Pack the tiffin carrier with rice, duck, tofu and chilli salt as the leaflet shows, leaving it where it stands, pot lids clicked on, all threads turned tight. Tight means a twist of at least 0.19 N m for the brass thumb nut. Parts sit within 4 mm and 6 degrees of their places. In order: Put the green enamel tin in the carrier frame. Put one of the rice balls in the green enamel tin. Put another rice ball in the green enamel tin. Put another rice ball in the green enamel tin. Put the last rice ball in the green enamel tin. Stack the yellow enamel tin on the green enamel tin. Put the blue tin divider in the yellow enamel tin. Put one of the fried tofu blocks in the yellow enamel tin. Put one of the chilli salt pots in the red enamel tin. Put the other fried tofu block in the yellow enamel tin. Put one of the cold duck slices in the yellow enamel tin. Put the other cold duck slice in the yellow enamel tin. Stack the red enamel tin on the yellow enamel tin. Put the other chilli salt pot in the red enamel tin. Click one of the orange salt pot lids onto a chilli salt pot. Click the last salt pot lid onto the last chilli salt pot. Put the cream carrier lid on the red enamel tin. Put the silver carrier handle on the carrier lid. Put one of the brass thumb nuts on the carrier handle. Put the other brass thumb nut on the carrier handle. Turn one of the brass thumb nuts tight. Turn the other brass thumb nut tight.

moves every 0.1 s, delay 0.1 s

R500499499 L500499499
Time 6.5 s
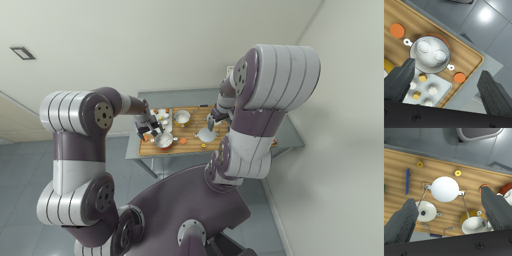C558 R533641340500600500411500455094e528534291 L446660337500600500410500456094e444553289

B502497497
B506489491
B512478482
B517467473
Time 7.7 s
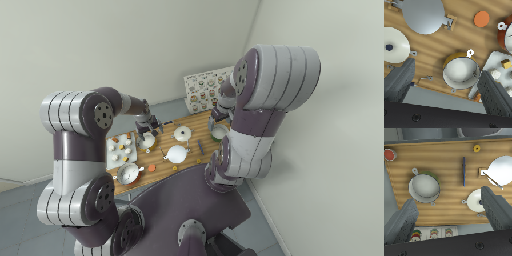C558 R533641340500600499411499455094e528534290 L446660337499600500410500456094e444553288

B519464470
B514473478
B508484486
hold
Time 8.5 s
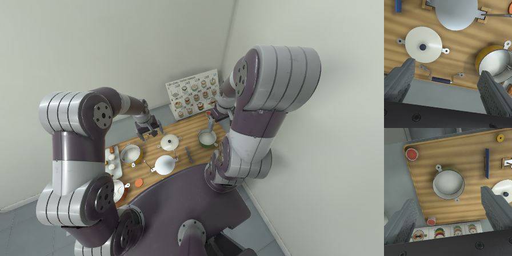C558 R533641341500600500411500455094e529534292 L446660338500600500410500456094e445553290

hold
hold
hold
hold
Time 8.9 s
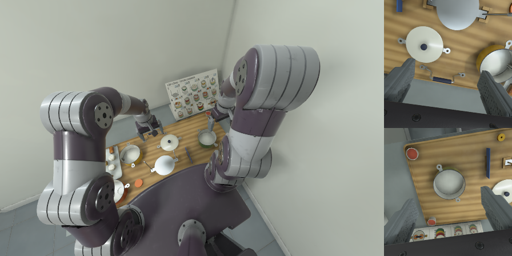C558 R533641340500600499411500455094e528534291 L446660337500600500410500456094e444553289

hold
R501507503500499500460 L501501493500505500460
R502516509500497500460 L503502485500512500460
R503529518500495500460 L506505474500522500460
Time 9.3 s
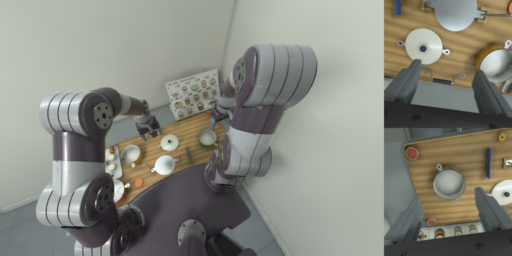C558 R533644342500600499411499454054e529535296 L446660335500600500407500463054e445552288

R503540524501494500471 L508507464500530500477
R504548528501493500500 L508509457500534500500
R505550529501492500500 L508510456500536500500
R505551529501492500500 L509512456499537499500
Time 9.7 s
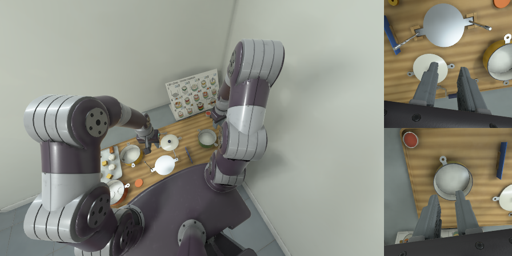C558 R535664354500600498417499445025e532545319 L450664318500600501401499511031e446548281

R504551529501492500500 L508513455499537500500
R504551528502492499500 L508514456499536500500
R504551525502492499500 L508516457499536500500
R503546521502493500500 L507520460500536499500
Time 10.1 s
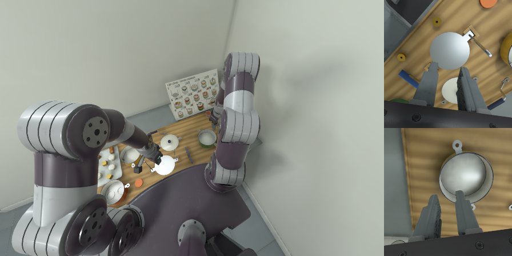C558 R537686365500600498424499436025e534564339 L453671300500600500421500561031e449548278

R502538516502494500500 L506523465500535499500
R501526510502496500500 L504525474500529500500
R500516504501497500500 L503526484500522500500
R500507501 L501534492500513500500
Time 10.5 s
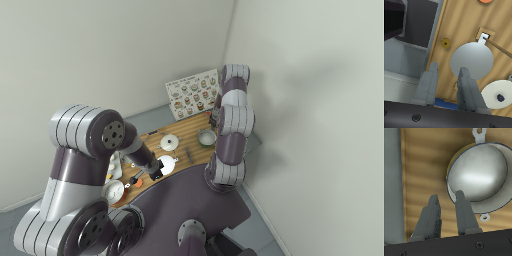C558 R538699370500600499428499431025e535575346 L455682289500600500454500589031e453556282

L500543496500506500500
R499499499 L499545498
L499540499
L499529498
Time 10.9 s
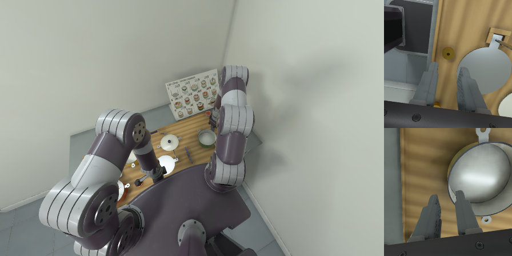C558 R538700370500600499428499430025e535576346 L456700289500600500460500591031e457574294

L500518498
L500508499
hold
hold
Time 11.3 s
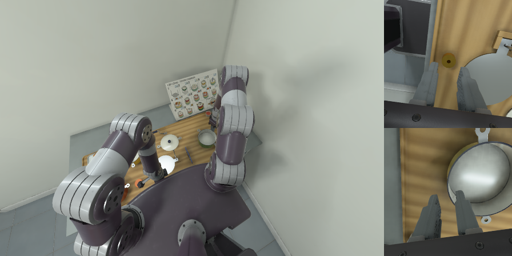C558 R538699370500600499428499430025e535576346 L456705289500600500459500591031e457579297

hold
hold
L499499499
R499498498
hold
hold
R500499499
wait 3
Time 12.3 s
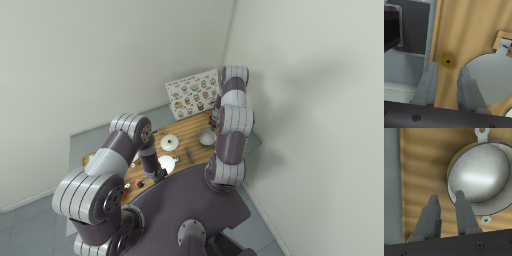C558 R538699370500600499428499430025e535576346 L456705289500600500459500591031e457579297

hold
R500505498 L499510499
R500513498 L499520499
R499521499 L499524498
R499524500 L499522499500501499500
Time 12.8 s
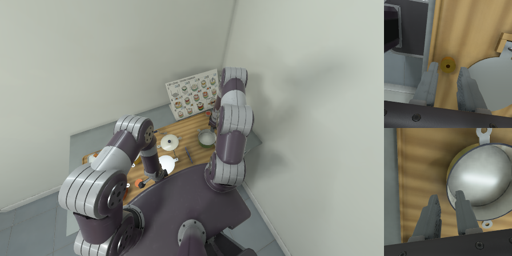C558 R538705370500600499428499430025e535581348 L455712289500600500459500591031e457587299

R500521498 L499515499
R500514497 L499507498
R500507499 L500501498
hold
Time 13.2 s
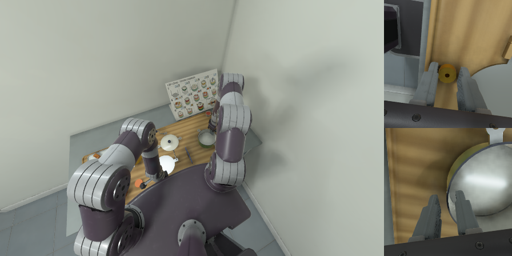C558 R538712370500600499428499430025e535587350 L455717289501600500460501592031e457591300

R499500499
R499499499501500499475 L499499499500500500488
hold
R500499499500500500500
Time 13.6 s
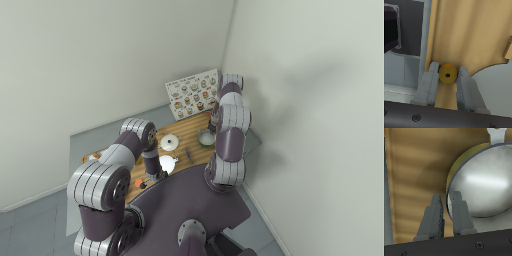C558 R537712370500600500428500430005e535587350 L455716289501600500460501592025e457591301

R500499499 L500500499
hold
hold
L499490499501500501500
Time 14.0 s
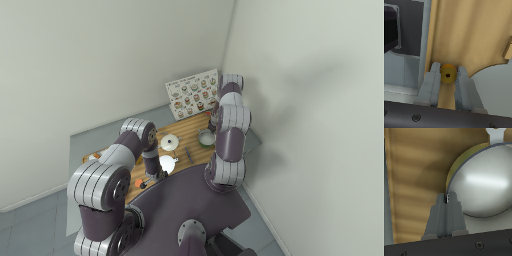C558 R538712370500600500428500430005e535587350 L455717289501600500460501592025e457591301

L496480498
L485478493
L473484488
L465499484
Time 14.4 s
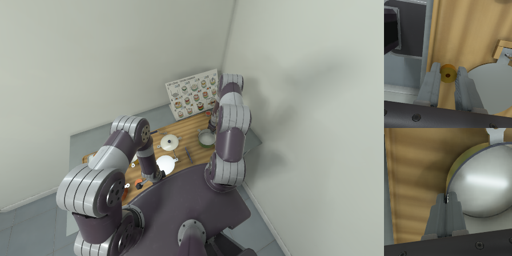C558 R537712370500600500428500430005e535587351 L449709287500600501460500592025e450584299

L464512484
L475517488
L489515494
L497509497
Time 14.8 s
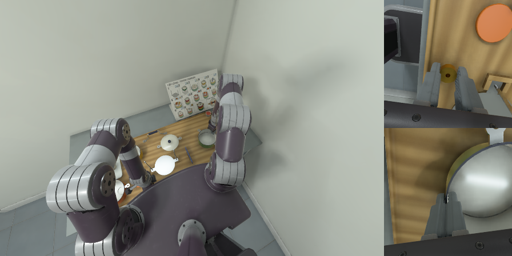C558 R538712370500600500428500430005e536587350 L439715282500600501460500591025e437591300

L499504498500500500510
L500501499500500500507
hold
hold
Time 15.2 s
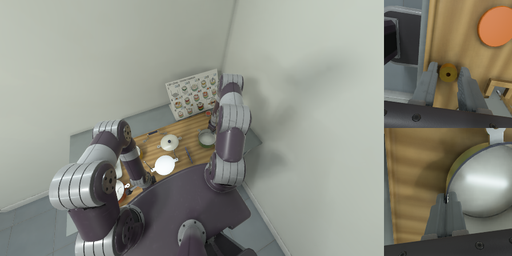C558 R538712370500600500428500430005e535587350 L439716282500600500460500592032e437592300

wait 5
L500499498
hold
hold
hold
R499490499500499500500 L498492499500499500500
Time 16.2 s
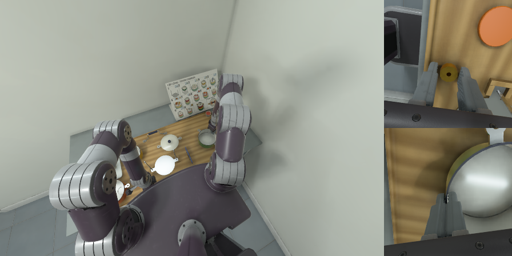C558 R538712370500600500428500430005e535587350 L439716282500600500460500592032e437592300

R497478498500497500500 L495484501501498500500
R489462497500492500500 L482479506501494500500
R480451495500487500500 L466479511500490500520
R469448492500485500500 L453481517500487500500
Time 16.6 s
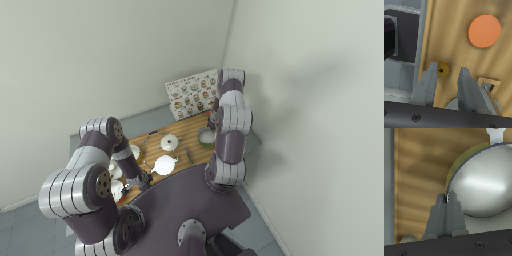C558 R533698369501600500436501423005e531574345 L431708285500600501452499588049e427583297

R461451490499484501500 L446483520500485500500
R456456488499483501500 L444486522500485500500
R453460486499483501500 L443488523499485501500
R451464483499483501500 L443490523499485501500
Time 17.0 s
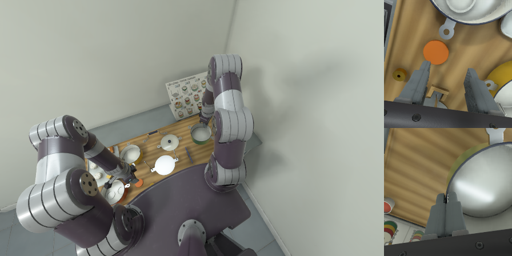C558 R516679365501600500457501410005e520559334 L409702294500600501434500576052e411576289

R449466481499484501500e485486484 L443491523500485500500e476500487
R448469479499484501500e475480473 L443493522501485500500
R447471477500483501500 L442495522500485501500
R447474475500483501500 L448499520500486501500
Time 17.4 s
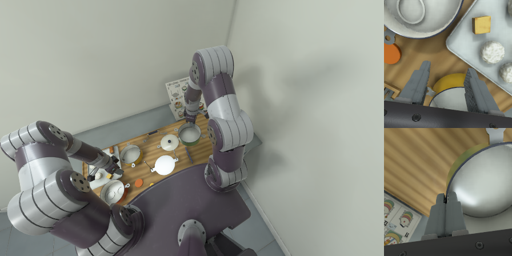C558 R495666357501600500480501402005e509549322 L385699304501600500419500559052e400577285

R447477473499483501500 L457503516500489501500
R448481471499484501500 L472507510500492501500
R448484470499484501500 L486508505500495502500
R448490467499483501500 L495505502
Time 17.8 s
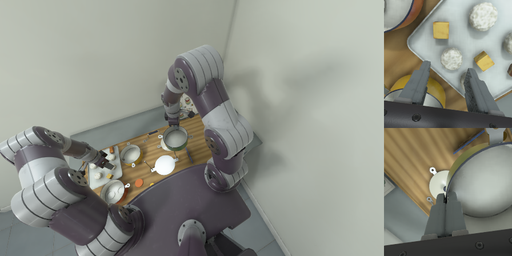C558 R473658346501600501504501400005e501546312 L372702309500600500413500549052e395583286

R449497465499483501500
R453511466499484501500
R460523470499485501500
R472533478498486501500
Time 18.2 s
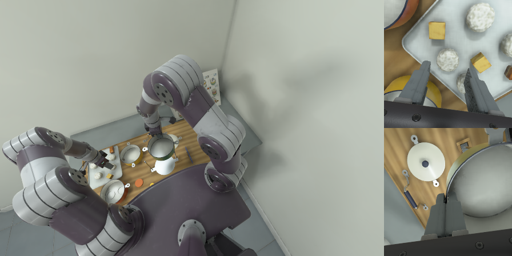C558 R453662332502600501528500404005e488550307 L371702310499600500412499548052e395584286

R484536486499487501500
R493530492499491501500
R498519496499494501500
R501508498
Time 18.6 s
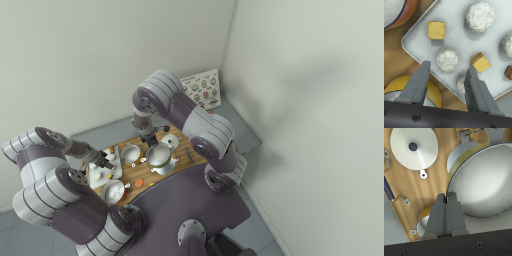C558 R448675328501600500541499409005e481558308 L371702310499600500413499548052e395584286

hold
R501499499
hold
R501499500
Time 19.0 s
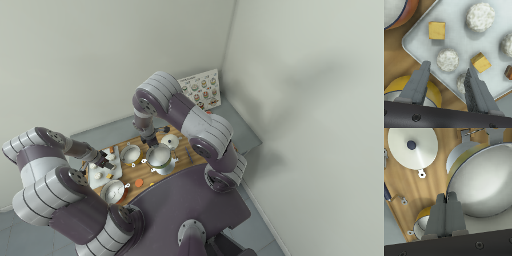C558 R448676328500600500542500409005e480559309 L371702310499600500413499548052e395584286

hold
R503499500 L502498500
R503499500 L503498501
R503499500
hold
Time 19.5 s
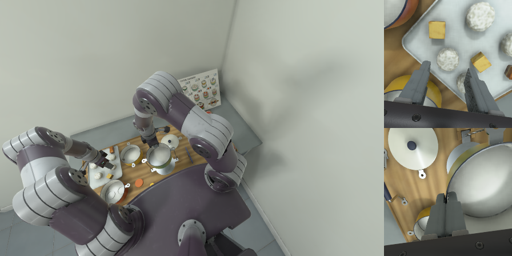C558 R448676329500600500542500409005e480559309 L372702310499600500412499548052e395584286

hold
hold
R501500499
R501502500
R501503500
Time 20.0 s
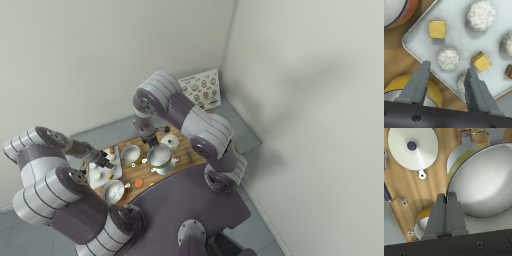C558 R448676329500600500542500409005e480559309 L372702310499600500413499548052e395584286

R502504500
R502504499
R502504499
R501504499
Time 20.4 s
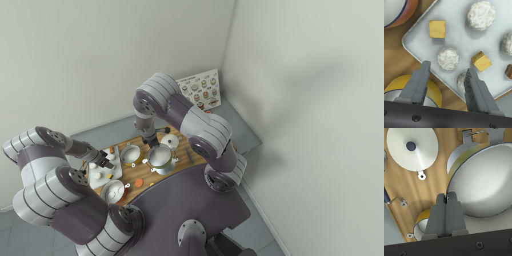C558 R449679329500600500541500409005e479560310 L372702310499600500413499548052e395584286

R501504499499499500500
R502505499
R502505500500500500500
R501504500
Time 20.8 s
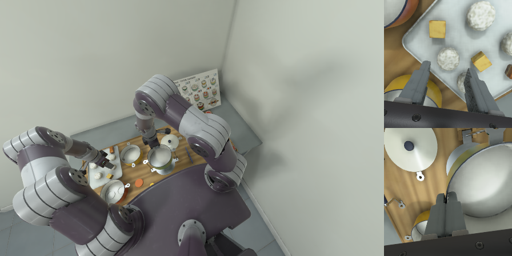C558 R449681329501600499542499409005e478562311 L372702310499600500413499548052e395584286

R501504499
R502504499
R502504499
R501503500
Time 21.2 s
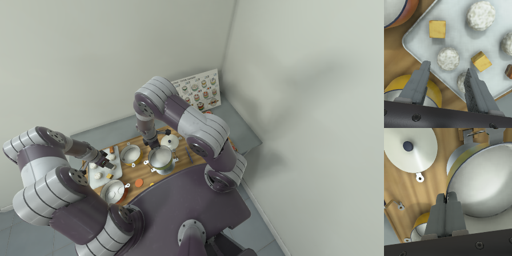C558 R449683329500600499542499409005e477564311 L372702310499600500413499548052e395584286

hold
hold
R501499501
R501498502502500499500
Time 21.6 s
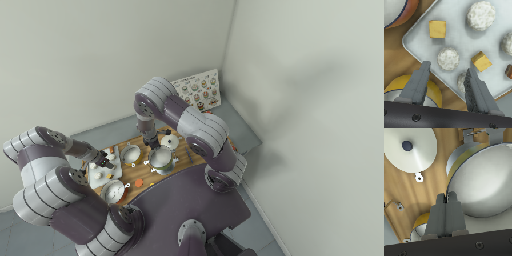C558 R449684329501600499542499409005e477564312 L372702310499600500413499548052e395584286

R502498499
R503499496
R501499497
R499499500499500500500
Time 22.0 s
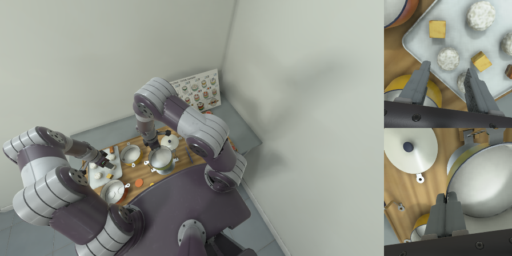C558 R449684328501600501542501409005e477564311 L372702310499600500413499548052e395584286

R501499501
R504499501
hold
R501499499
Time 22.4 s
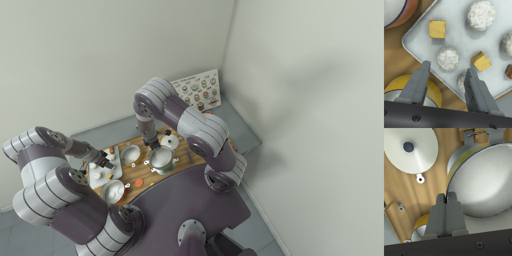C558 R449684329501600500542500409005e477564311 L372702310499600500413499548052e395584286

hold
hold
hold
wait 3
R501508499 L501506499
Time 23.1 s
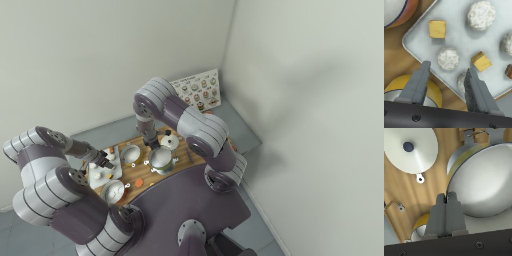C558 R449684329501600500542500409005e477564311 L372702310499600500413499548052e395584286

R501519499 L501514499500499499500
R501531500 L501522500
R501538500 L501525501
R502541499499500501500 L501522500
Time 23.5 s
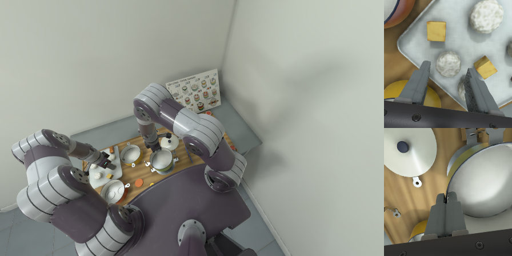C558 R449696329501600500542500409005e472574314 L372711310500600500412500548052e393591288

R502538499 L502515499
R503528499 L502508499
R502518498 L501503499
R501509499 L501500499
